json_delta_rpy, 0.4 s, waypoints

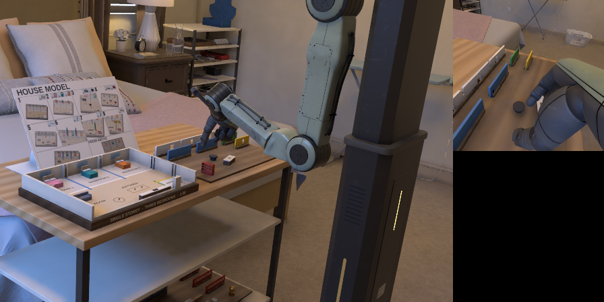R 545 -140 104, 46 -4 -89, -2 -100 3, 27, tips 19 24 149, 20 88 150, 8 53 90, -13 48 80. Base. Camera -610 1330 658, 57 -77 -30, -78 -61 10

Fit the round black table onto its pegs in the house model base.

{"arm": {"position": {"x": 0.1, "y": -52.2, "z": -25.5}, "rotation": {"roll": 1.6, "pitch": -3.5, "yaw": -16.6}, "thumb": {"thumb_x": 0.0, "thumb_y": 0.7, "thumb_z": 0.4}, "index": {"index_x": 0.0, "index_y": -0.2, "index_z": -0.3}, "middle": {"middle_x": 0.0, "middle_y": -0.1, "middle_z": 0.3}, "ring": {"ring_x": 0.0, "ring_y": 0.0, "ring_z": 0.1}}}
